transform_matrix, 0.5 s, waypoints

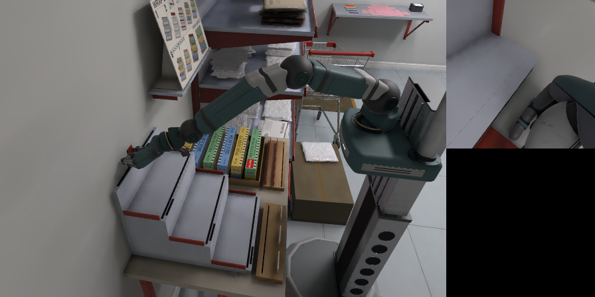R 858 298 1211, 91 -27 -32, 25 96 -10, 20, tips 19 7 125, 20 40 112, 7 44 74. Base. Camera 406 985 1845, 15 -77 -62, -98 -18 -1
matrix: -0.333 0.251 0.909 0.858 -0.009 0.963 -0.269 0.298 -0.943 -0.098 -0.318 1.211; gripper: 0.020; thumb: 0.019 0.007 0.125; index: 0.020 0.040 0.112; middle: 0.007 0.044 0.074
base: 0.000 0.000 0.000

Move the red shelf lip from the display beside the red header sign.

matrix: -0.329 0.248 0.911 0.861 -0.014 0.964 -0.267 0.304 -0.944 -0.100 -0.314 1.211; gripper: 0.002; thumb: 0.014 0.021 0.125; index: 0.020 0.040 0.114
base: 0.000 0.000 0.001
